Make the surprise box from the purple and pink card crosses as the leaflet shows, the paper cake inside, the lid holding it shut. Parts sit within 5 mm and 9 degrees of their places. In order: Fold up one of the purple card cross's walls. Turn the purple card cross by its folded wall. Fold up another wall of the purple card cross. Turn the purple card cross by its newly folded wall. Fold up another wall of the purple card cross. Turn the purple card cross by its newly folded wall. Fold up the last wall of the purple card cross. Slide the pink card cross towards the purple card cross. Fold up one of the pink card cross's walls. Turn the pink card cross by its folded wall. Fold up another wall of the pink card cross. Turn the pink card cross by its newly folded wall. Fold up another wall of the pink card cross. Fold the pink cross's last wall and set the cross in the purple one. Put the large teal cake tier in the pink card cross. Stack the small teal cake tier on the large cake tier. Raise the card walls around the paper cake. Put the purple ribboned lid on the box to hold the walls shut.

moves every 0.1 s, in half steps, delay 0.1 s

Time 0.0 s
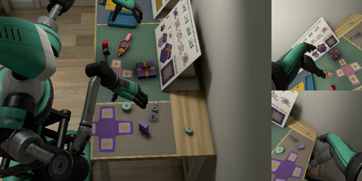C554 R498768432500600500600500496096t515488623i521606624m504606625r487607622l472604602e453742352 L492761533500600499400500505096t515512623i521394624m504394625r487393622l472396602e414766573

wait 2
R496502504504500502500
R492508510508500506500
R488512516514500512500e500504496
R481516521520500517500e496502492
R475518527525500521500e494506490
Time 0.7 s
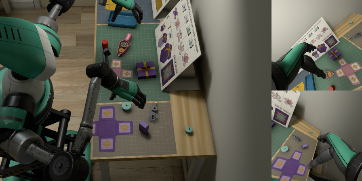C554 R495769434494600507600507497096t515488623i521606624m504606625r487607622l472604602e453743351 L493761533500600499400500505096t515512623i521394624m504394625r487393622l472396602e414766573

R467518535531502527500e496508490
R461514541537504533500e494512486
R457510545541506539500e494516484
R453502549547510545500e492514484
R449492551551516551500e491514482
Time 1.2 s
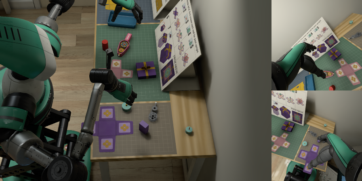C554 R485773446467586538593535500096t515488623i521606624m504606625r487607622l472604602e452745348 L493761533500600499400500505096t515512623i521394624m504394625r487393622l472396602e414766573

R449478553554520558500e491518482
R453462553558524566500e491522482
R463444547560528572500e489524480
R477430539560532578500e487524478
R495420530560538586500e487524480
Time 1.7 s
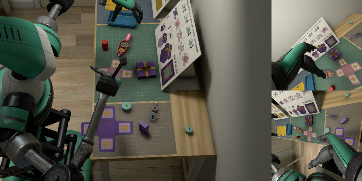C554 R472761461445529579560579513096t515488623i521606624m504606625r487607622l472604602e449750344 L492761533500600499400500505096t515512623i521394624m504394625r487393622l472396602e414766573

R517412518559540594500e485520480
R540410505559542600500e485520482
R564412492557546606500e483520480
R578424486555548608500e485518482
R578444488551548603500e490510490
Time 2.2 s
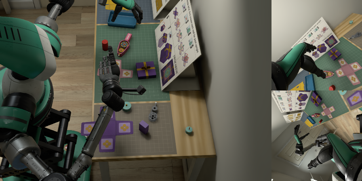C554 R483735463492450586493587549096t515488623i521606624m504606625r487607622l472604602e445755338 L492761533500600499400500505096t515512623i521394624m504394625r487393622l472396602e414766573

R576462486547546599500e494502496
R585464466547548601500
R598464435553550606500 L498498500
R601474407559552608500
R591494392561550608500
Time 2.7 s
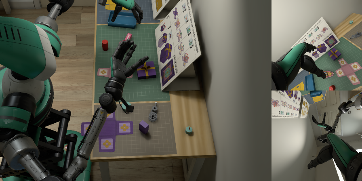C554 R510725452576453545465528589096t515488623i521606624m504606625r487607622l472604602e442755336 L492761533500600499400500505096t515512623i521394624m504394625r487393622l472396602e414766573

R571516392559548604500
R549536395557546600500
R527550403557546598500
R507562410555544594500
R488568418550544589500
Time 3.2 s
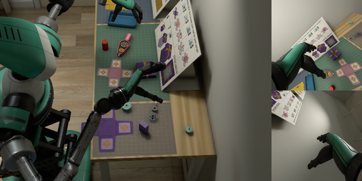C554 R525734425598521502505466594096t515488623i521606624m504606625r487607622l472604602e436754331 L492761533500600499400500505096t515512623i521394624m504394625r487393622l472396602e414766573

R474568427544542583500
R462562441540538575500
R451556451534536569500
R445548458528534563500
R445538466522530557500
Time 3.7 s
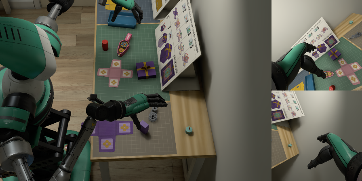C554 R515756406551586495569462561096t515488623i521606624m504606625r487607622l472604602e430754327 L492761533500600499400500505096t515512623i521394624m504394625r487393622l472396602e414766573

R449532473517524548500
R453524479513520540500
R458516483511518532500
R466510487507514526500
R476508491503508518500
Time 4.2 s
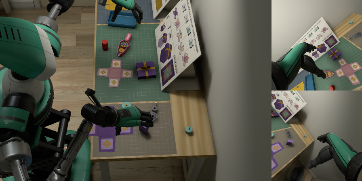C554 R501763400515599502590486541096t515488623i521606624m504606625r487607622l472604602e426754325 L492761533500600499400500505096t515512623i521394624m504394625r487393622l472396602e414766573

R486504498502504510500
R496502500
R500500500
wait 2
B498499500
B492495502
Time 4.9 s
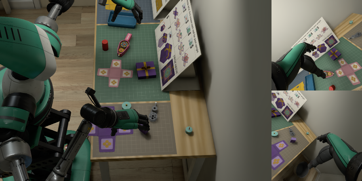C554 R498764399508600503592491538096t515488623i521606624m504606625r487607622l472604602e426754325 L492761533500600499400500505096t515512623i521394624m504394625r487393622l472396602e414766573

B484490504
B475485506
B468480507
B461476509
B456473511
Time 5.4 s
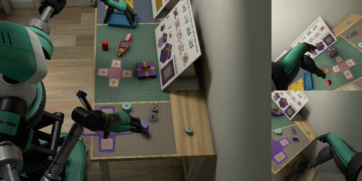C554 R489764396508600503591491540096t515488623i521606624m504606625r487607622l472604602e418754320 L481762529499600499400499503096t515512623i521394624m504394625r487393622l472396602e402766568

B451470512
B449468512
B448468512
B448468512
B449469512
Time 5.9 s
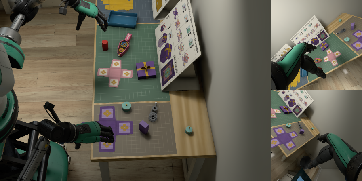C554 R465764385508600504589491544096t515488623i521606624m504606625r487607622l472604602e397754307 L451761518500600499400500499096t515512623i521394624m504394625r487393622l472396602e371766554

B453471511
B458474510
B464477509
B470482507
B478487505
